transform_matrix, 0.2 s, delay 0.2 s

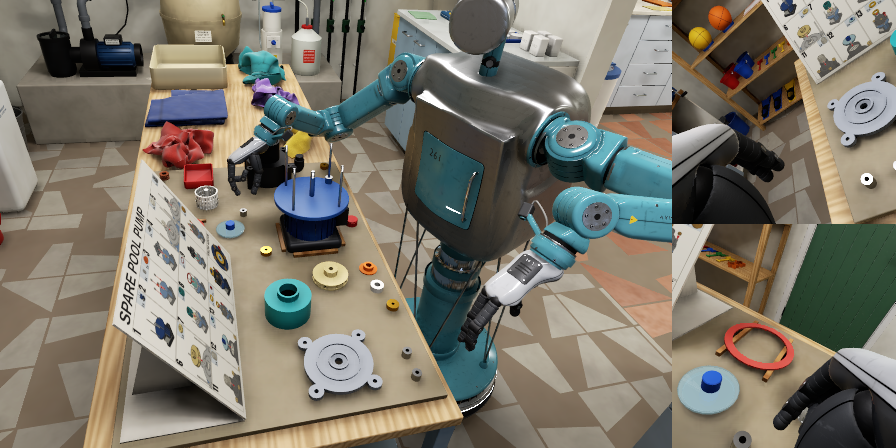R 540 -311 73, 12 32 -94, 94 -33 0, 14, tips 15 26 124, 15 67 125, 7 44 74. L 430 388 182, 0 0 -100, -100 0 0, 96, tips 15 12 123, 21 -106 124, 4 -106 125. Base. Camera 954 649 735, -48 -65 -59, -83 55 7
right matrix: 0.313 0.942 0.118 0.540 0.887 -0.335 0.319 -0.311 0.340 0.005 -0.940 0.073; gripper: 0.014; thumb: 0.015 0.026 0.124; index: 0.015 0.067 0.125; middle: 0.007 0.044 0.074
left matrix: 0.001 -1.000 0.001 0.430 -1.000 -0.001 0.001 0.388 -0.001 -0.001 -1.000 0.182; gripper: 0.096; thumb: 0.015 0.012 0.123; index: 0.021 -0.106 0.124; middle: 0.004 -0.106 0.125
base: 0.000 0.000 0.000

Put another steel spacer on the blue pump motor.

right matrix: 0.313 0.942 0.117 0.556 0.887 -0.335 0.319 -0.293 0.340 0.004 -0.940 0.038; middle: 0.007 0.043 0.073
left matrix: 0.001 -1.000 0.000 0.430 -1.000 -0.001 0.001 0.388 -0.001 0.000 -1.000 0.182
